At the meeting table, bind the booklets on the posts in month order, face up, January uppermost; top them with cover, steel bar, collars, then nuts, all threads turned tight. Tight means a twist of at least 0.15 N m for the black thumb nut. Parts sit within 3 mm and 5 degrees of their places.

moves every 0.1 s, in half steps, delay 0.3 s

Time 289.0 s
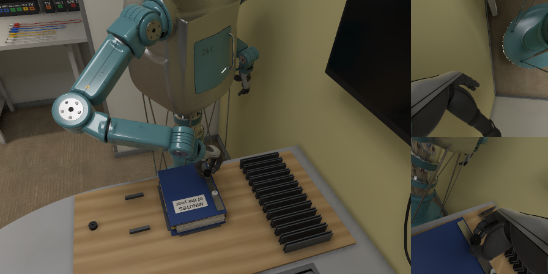C541 R507688425500600499573501569024t513527624i524566625m506565624e421621412 L540702581447559561435425515096t515512623i521394624m504394625e507635609

R502500499500388500500t501504500i500498500m500498500
R502500499500396500500t501505500i500496500m500496500
R500500500498410501500t501505500m500496501
R500500500498446501500t501500500i500501500m500501500e544498494
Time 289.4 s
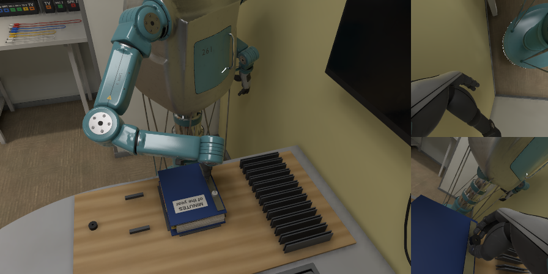C541 R507687425500600500499500600024t514526624i524566625m506566625e440629408 L540702581447559561435425515096t515512623i521394624m504394625e507635609

R500500500498480501500t501512497i499496499m500496498
R500502500t501522492i499491497m500491496
Rt502528489i498487496m499487495
R501500502500510500500m499488495
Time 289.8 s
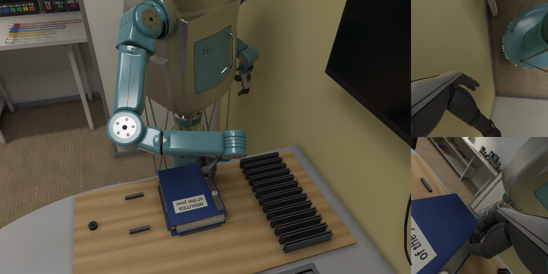C541 R507687425500600500449500586021t516529625i524564625m506564625e454631407 L540702581447559561435425515096t515512623i521394624m504394625e507635609

R500500503500544500500i498487496m499487495
R500500503500580500500t501526490
R500500503500602500500
R501502502499612498500
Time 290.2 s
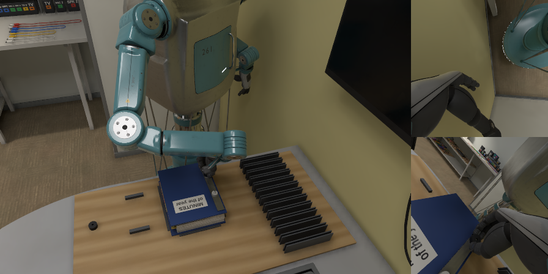C541 R507687425500600500454500589016t516532624i524563625m506563625e454630407 L540702581447559561435425515096t515512623i521394624m504394625e507634609

R500502500499614498500
R500500500502614499500
R500502500500612500500
R502502499500610500500
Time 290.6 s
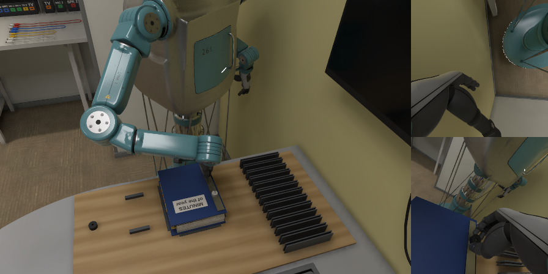C541 R507687425500600499526501597016t515531624i524561625m505563625e438628408 L540702581447559561435425515096t515512623i521394624m504394625e507634609

R503502500499606498500e436494542
R502502503499604498500e443542580
R502502503499608498500e454582617
R503502500500612500500
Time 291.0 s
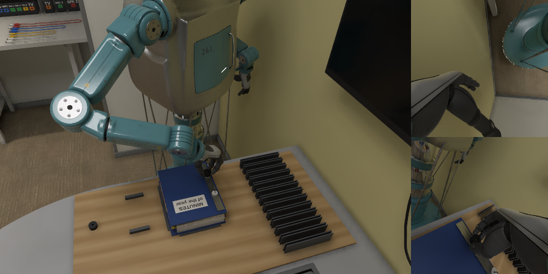C541 R507687425499600500587501549016t515531624i524561625m505563625e421619411 L540702581447559561435425515096t515512623i521394624m504394625e507634609

R500502497500616500500t504528489i498491496e509618675
R500502497498616501500t504524491i498492497m500489495
R500502497498612501500t501510497i499497499m500495498
R500500497498602501500t500499500i500499500m500499500
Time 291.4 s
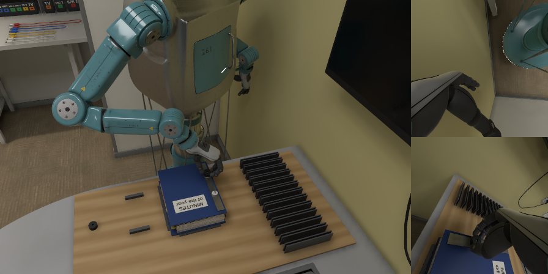C541 R507687425500600501596500474016t513531624i524560625m505563625e411633433 L540702581447559561435425515096t515512623i521394624m504394625e507635609

R499500498500568503500t500499500i500501500m500501500
R500502500500530503500t500499500i500501500m500502500
Rt500499500i500502500m500502500
Rt500497500i500503500m500503500
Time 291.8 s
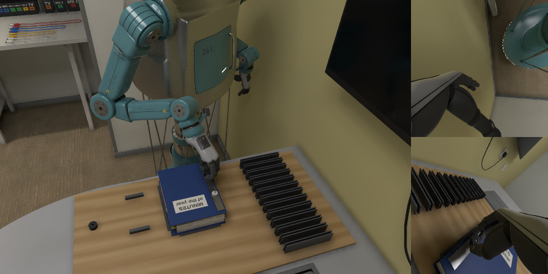C541 R507687425501600500558500418018t513529624i524561625m505564625e424652468 L540702581447559561435425515096t515512623i521394624m504394625e507634609

R500500500t500497500i500503500
Ri500503500m500501500
R500500500500494500500t501499500
R500500500500488500500t502500500
